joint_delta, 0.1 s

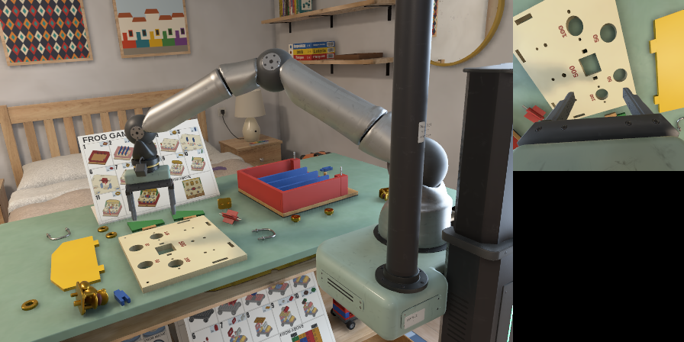R joints -26 54 36 71 -32 65 -102, 490 459 105, 0 -1 -100, 25 97 -1, 90. Torso joints 502. Base. Camera -510 645 502, 86 -43 -29, -46 -88 -7

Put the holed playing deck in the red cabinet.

R468528510495477489454500 B500500500
